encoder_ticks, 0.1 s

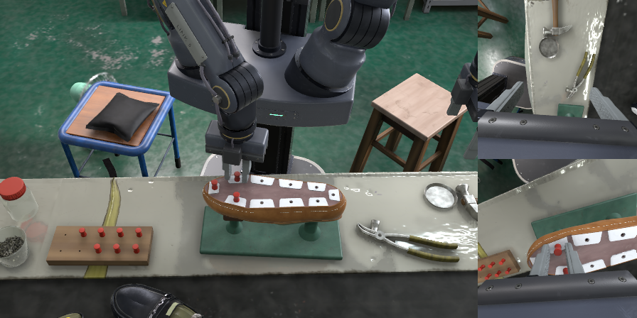R joints -26 46 10 101 -32 50 58, 412 17 166, 0 0 -100, 0 100 0, 25. L joints 22 -2 -15 116 -20 56 -107, 276 433 255, 0 0 -100, 98 19 0, 110. Torso joints 478. Base. Camera 1009 159 886, -66 -15 -74, -23 97 0
1758,2575,2156,3193,1683,2612,2702,25,2304,2022,1877,3365,1821,2681,833,110,478,0,0,2048

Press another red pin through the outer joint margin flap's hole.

1759,2549,2165,3188,1696,2641,2690,25,2304,2022,1877,3365,1821,2680,833,110,478,0,0,2048
